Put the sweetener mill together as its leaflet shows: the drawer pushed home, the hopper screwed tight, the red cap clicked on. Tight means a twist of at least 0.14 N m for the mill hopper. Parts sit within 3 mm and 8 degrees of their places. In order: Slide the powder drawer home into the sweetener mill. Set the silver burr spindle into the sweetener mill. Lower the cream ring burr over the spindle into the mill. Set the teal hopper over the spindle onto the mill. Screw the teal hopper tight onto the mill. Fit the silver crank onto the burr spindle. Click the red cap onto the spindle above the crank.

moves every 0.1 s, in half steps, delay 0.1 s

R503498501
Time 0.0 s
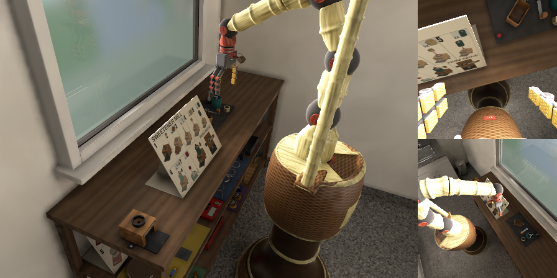C535 R524668589500600501561499579132e598550532

R502500504500496500500
R501506506500488500496
R500514513500478500500
R501522520500470500495
R499526525501464502500
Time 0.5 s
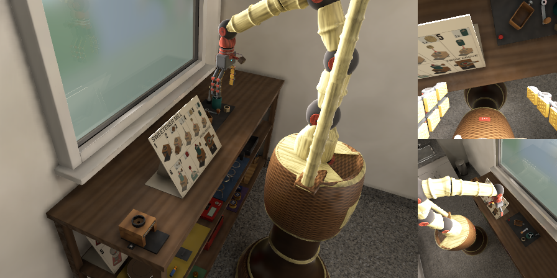C535 R523671591501600501549499587126e596551534

R499528525501460502496
R499530525501460502500
R499530525500460500496
R497530526500460500500
R497530526501458502496
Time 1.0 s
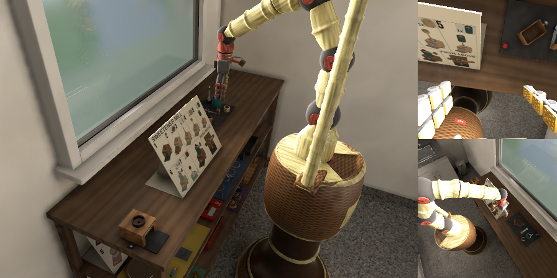C535 R522679598500600500516500599118e590554540

R497530526501460502500
R499528525501460502496
R497528524501460502500
R498528523500460500497
R499530525502460499500
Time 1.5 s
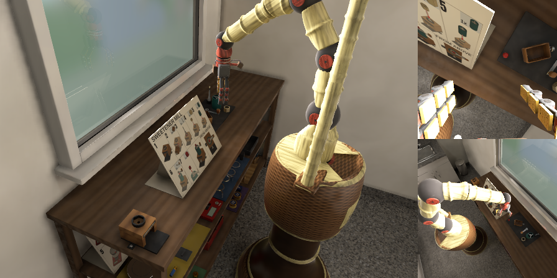C535 R521687603500600500483500599111e586557545

R497530526503460501496
R497530526501460502500
R497528524501460502496
R497528524501460502500
R497528526501460502497
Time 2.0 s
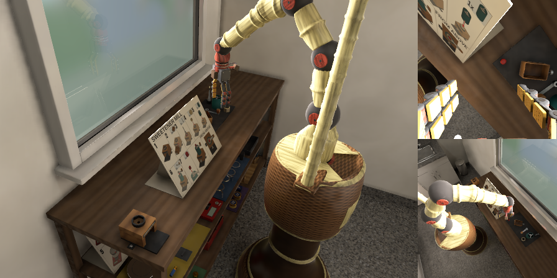C535 R519695610500600500450500586102e581561552

R499530525500460500500
R499530525500458500496
R497530524501458502500
R497528524501460502496
R498528523503460501500
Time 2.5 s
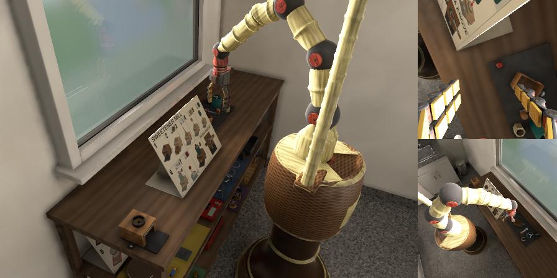C535 R518703616500600499422500563095e577566559

R497528526503460501497
R498530523500460500500
R497528524500460500497
R497528524501460502500
R497530524501460502496
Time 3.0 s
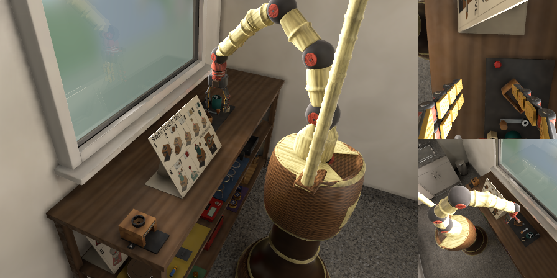C535 R517711623500600499405500531087e572572565

R497528524501460502500
R497530524502460499496
R497528526503460501500
R498530523501460502497
R497526524501460502500
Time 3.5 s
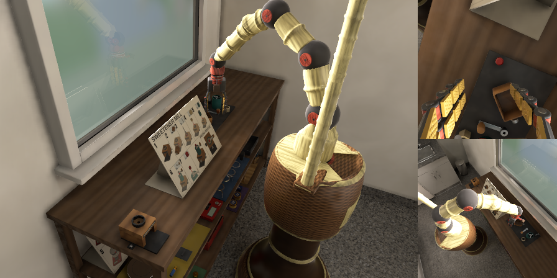C535 R516720629500600500400500496079e568578571

R497528521500462500500
R498522519502468499500
R499516512500476500500
R499506507501486502500
hold
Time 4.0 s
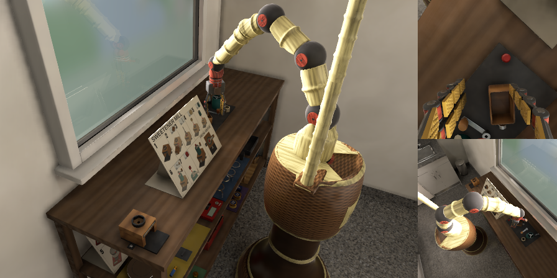C535 R515726634500600499405500468077e566584577

hold
hold
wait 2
R503494496
hold
hold
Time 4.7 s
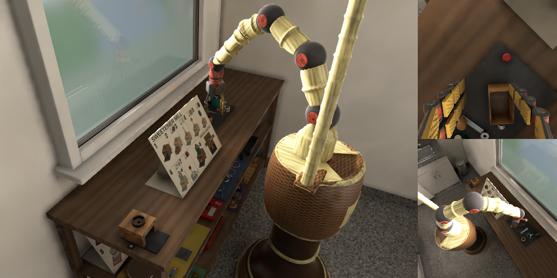C535 R515726634500600500405500468077e566584577

hold
hold
hold
B505499500
R502496499 B513496500
B522494500
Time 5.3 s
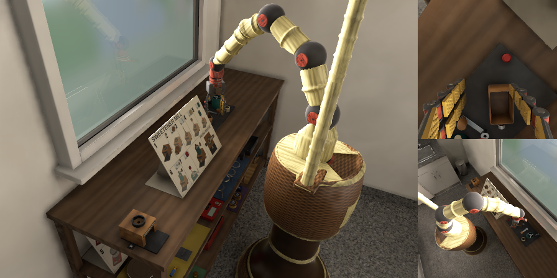C535 R515726634500600500405500468077e566584577

B529493500
B532492499
B532491499
B529492500
B524494500
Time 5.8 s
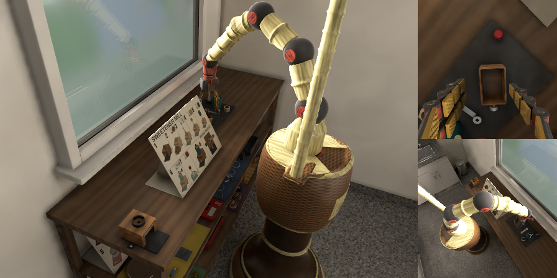C535 R505726648500600500405500468077e555584591

B516496500
hold
hold
hold
hold
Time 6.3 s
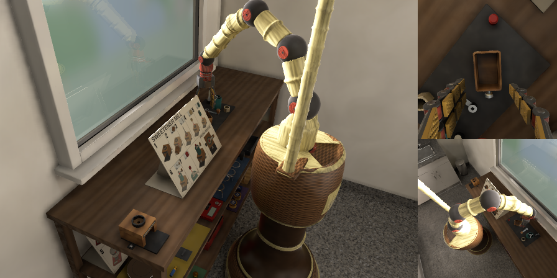C535 R502726652500600500405500468077e553583594

hold
hold
hold
hold
R502510495
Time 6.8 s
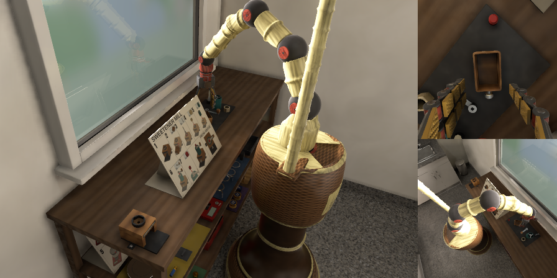C535 R501726652500600500405500468077e553584594

R502526495
R501540493
R500540496
R502540495502500499500
R501538497
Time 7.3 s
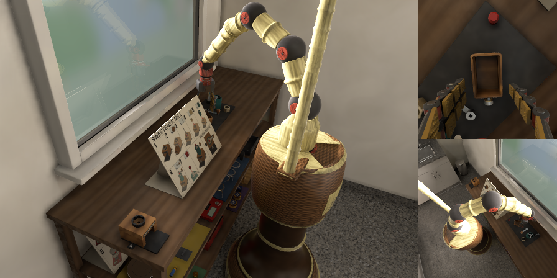C535 R501734651500600499405500468077e550589596

R501532497
R502526499
R502514499
hold
hold
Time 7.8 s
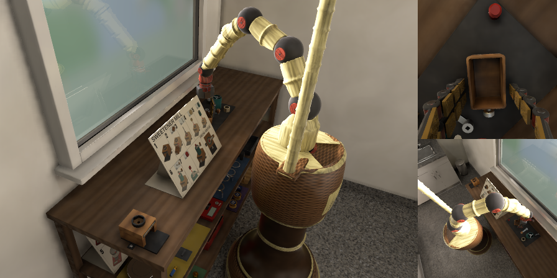C535 R501741651500600500405500468077e548592598

R501496497501500502468
hold
R502496499
hold
hold
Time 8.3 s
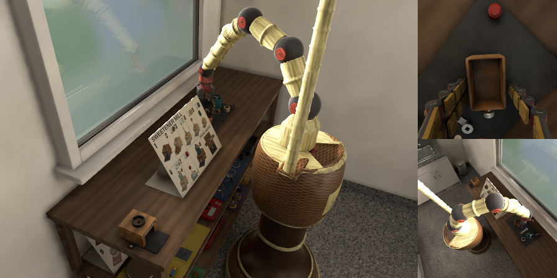C535 R501741650500600501405500468071e548592598

hold
hold
hold
hold
hold
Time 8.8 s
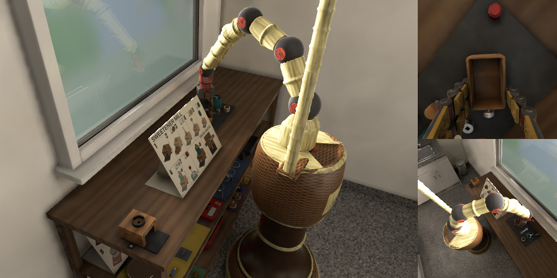C535 R501741651500600501405500468055e548592598

hold
hold
R502486499
R502474499
R502458499
R503452496
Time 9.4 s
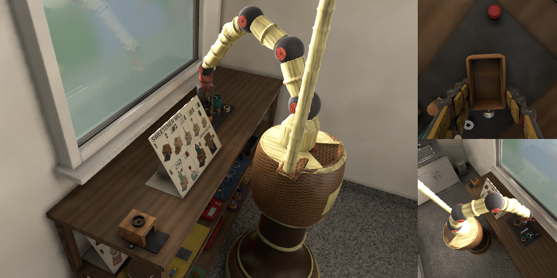C535 R501738651499600501405500468055e549591597

R501456497
R500466500
R500482500
hold
hold
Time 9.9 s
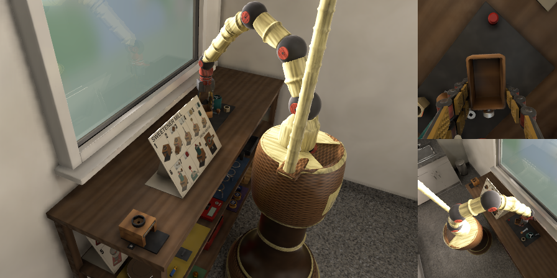C535 R501731651500600501405500468055e551586595

R503476496
R507452492500502500500
R520428474500508500500
R539426449499516498500
R554438426500524500500
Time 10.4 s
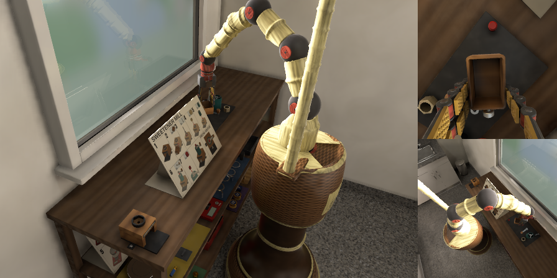C535 R505719646500600501404500473055e557577588

R565454411497530499500
R570464404497534499500
R570466404497534499500
R567468401499534498500
R560472398496534497500
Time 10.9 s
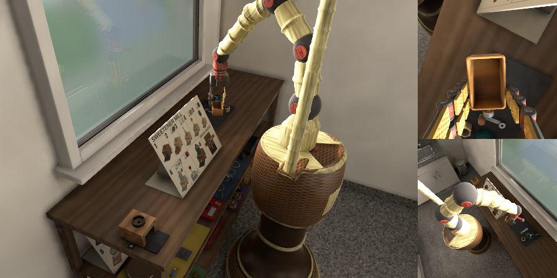C535 R520711625499600501400499498055e568565574

R550474392496536497500
R540478388497536499500
R529484384499536498500
R518490381497538499500
R502496380497538499500
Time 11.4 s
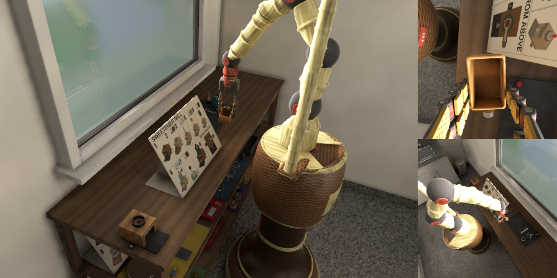C535 R530705598500600502404499529055e581556555

R489502380496536500500
R479506383496534500500
R471510385496534500500
R466512385496534502500
R465512386496532502500
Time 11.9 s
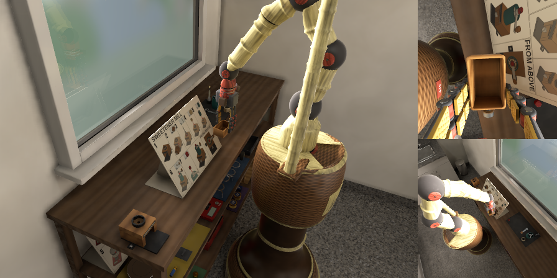C535 R524707565501600502419499559055e583555542

R465512386496532502500
R465510386496532500500
R465512386496534500500
R465512386496534502500
R465512386496534502500
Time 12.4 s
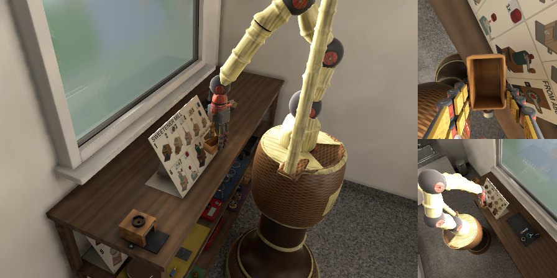C535 R514711537501600502439499580055e575557535

R464512384496532502500
R462510385496532500500
R462512385496532500500
R463512387496534500500
R465512386498534501500
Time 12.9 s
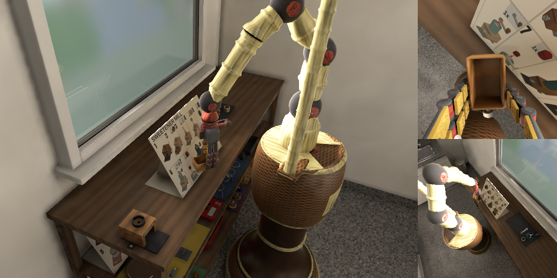C535 R505715508501600501464499593055e564561524

R464510384498532501500
R464510384498532501500
R462512385496534502500
R463512387496534502500
R463512387498532501500
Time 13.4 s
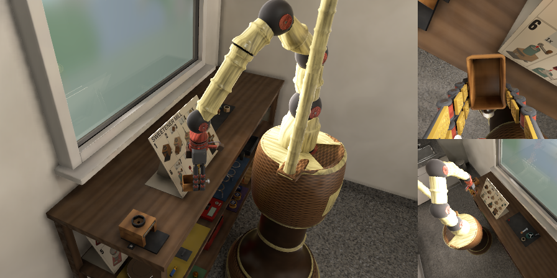C535 R496718482501600501490499599055e556566512

R464510384498532501500
R464512384498532501500
R464512384496534502500
R464512388496532502500
R466510394498530501500
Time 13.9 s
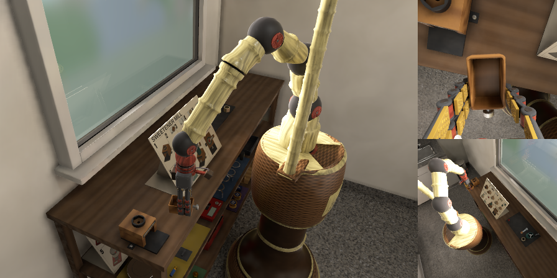C535 R486721453501600501518499598055e548575497

R471508407498526501500
R475510419498524501500
R479518437496518502500
R487528453498514501500
R492536471498510501500
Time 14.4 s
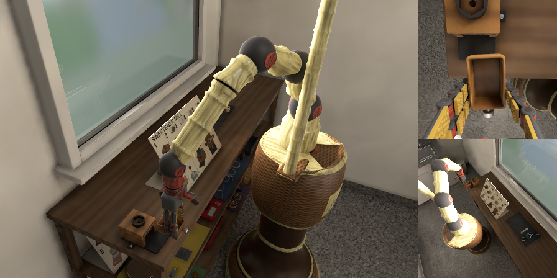C535 R479725433501600501538499593055e541586484

R496538484
R501528493
R504516498
R503504501
hold
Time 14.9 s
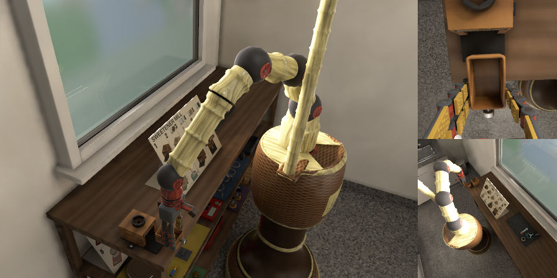C535 R478733430501600500541500591055e538592480

hold
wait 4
R504494503
hold
hold
hold
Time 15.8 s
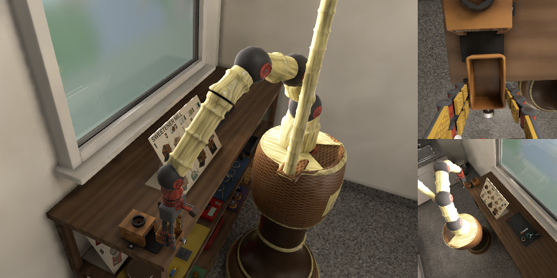C535 R478733430501600500541500591055e538592480

hold
R489510501
R477522503
R470530506500502500500
R472526507
R482516505
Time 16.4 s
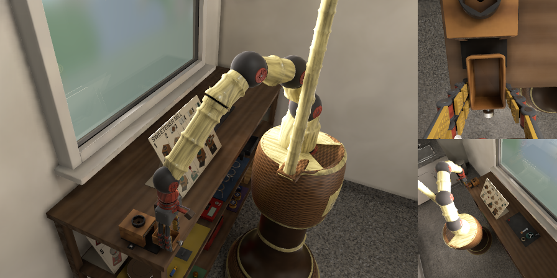C535 R473738430501600500541499591055e533598480

R492506502
R498498501
R501498502501500502500
hold
hold
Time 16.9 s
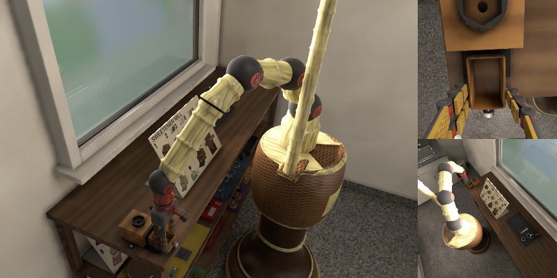C535 R471740431500600500542500591055e532599479

hold
R498496501
R493498504
R488500506
R488498508
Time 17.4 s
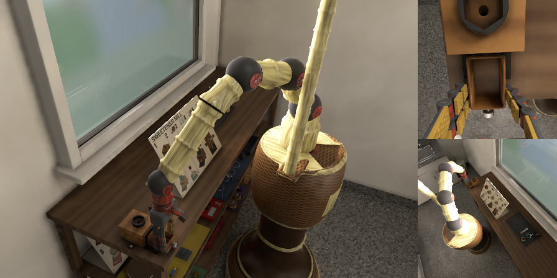C535 R469741432501600501542499591055e531600480

hold
hold
R503496501
hold
hold
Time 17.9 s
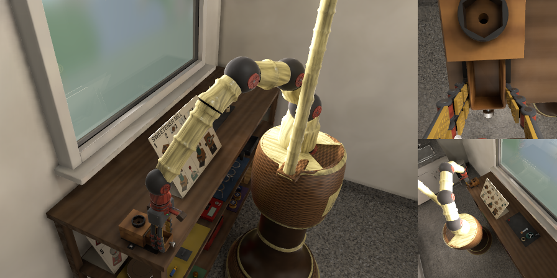C535 R468741432500600501542499591055e531600480

R486496507
R471496514
R464496518
R471496517500500500513
R483496511
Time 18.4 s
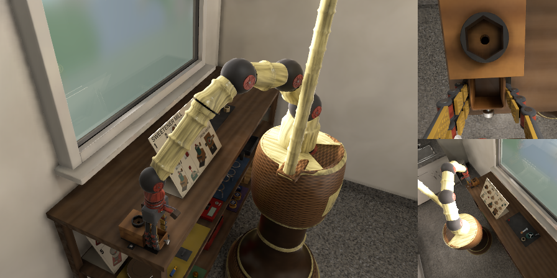C535 R463741435501600500542499591055e528602481

hold
R502496499
hold
hold
R507498501
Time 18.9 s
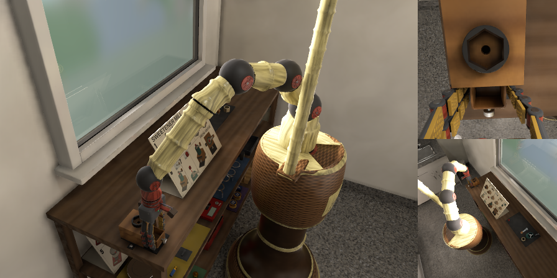C535 R461741436500600501542499591068e527603482

R521496494
R537496486
R554494477
R558496477
R549498491
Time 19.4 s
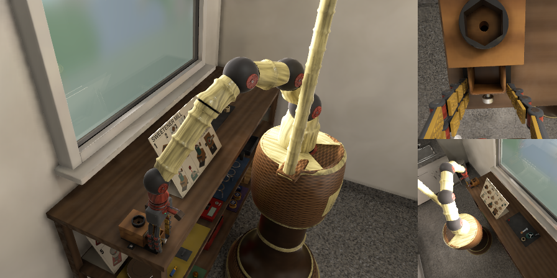C535 R470741432500600501542499591068e532600480

R531496509
R514496524
R499496530
R478496527
R461498524
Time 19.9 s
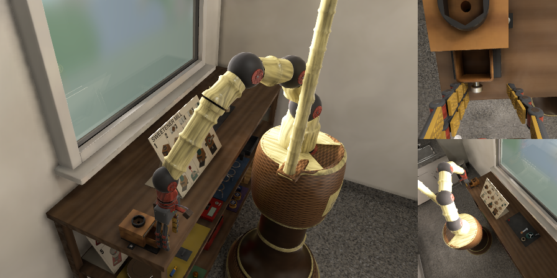C535 R473741436500600500542500591068e533597481

R454496521
R463496519
R472496516
R483496511
R491496505499500503500
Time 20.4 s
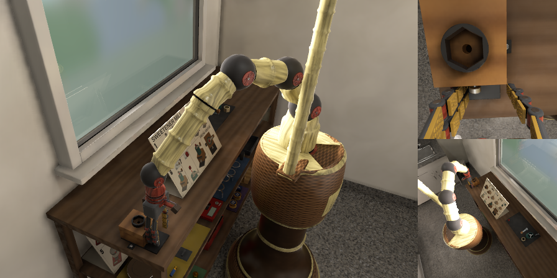C535 R463741440501600500542499591068e528600484

hold
hold
hold
hold
R513480495
R525462492
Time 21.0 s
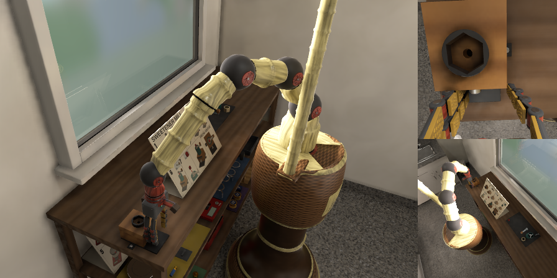C535 R463740440500600500541500591068e528600485

R530432501
R530418519500500500496
R532424551
R544450583501500497493
R551468602
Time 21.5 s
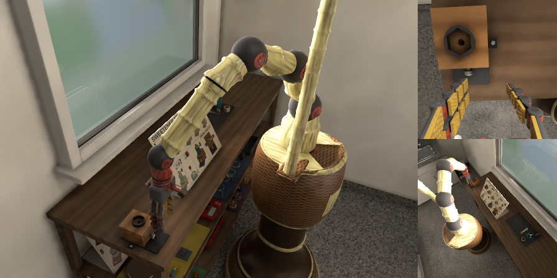C535 R471725449499600500541501591062e537585492

R552472603502500499496
R554472603
R555474604502500499497
R553472605
R553474605502500499497
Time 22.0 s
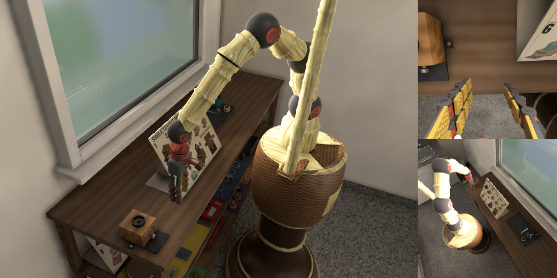C535 R482719472499600499541501591055e546574504

R552472604
R554474603504500498497
R552472604
R552474604502500499497
R552474604
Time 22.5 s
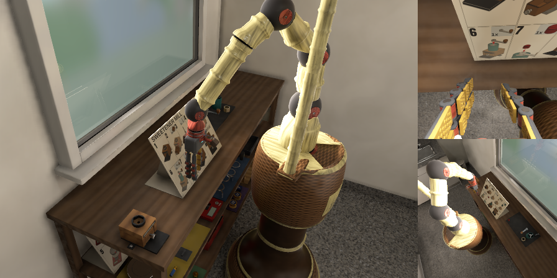C535 R495713498499600500541501591049e559564519

R551474604502500499497
R547474606
R545476607
R542478609
R540478610504500498495
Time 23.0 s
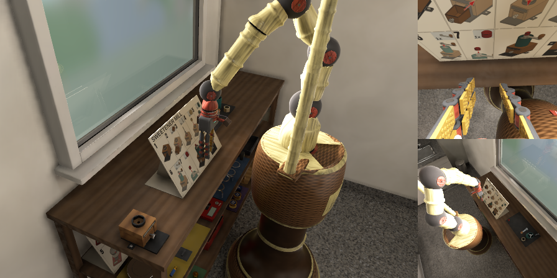C535 R507706527499600499541501591044e575556533

R536478612
R535480613504500498497
R531482614
R527484616
R523486616
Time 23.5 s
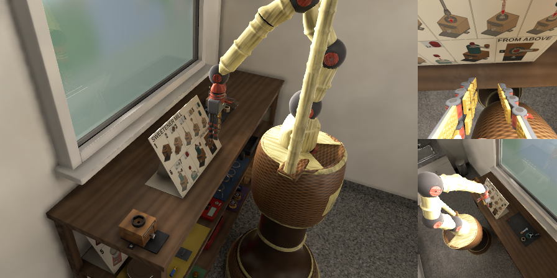C535 R515703552500600499541501591038e582554538

R519486618503500501497
R518488616
R515488618
R510490618
R507492620
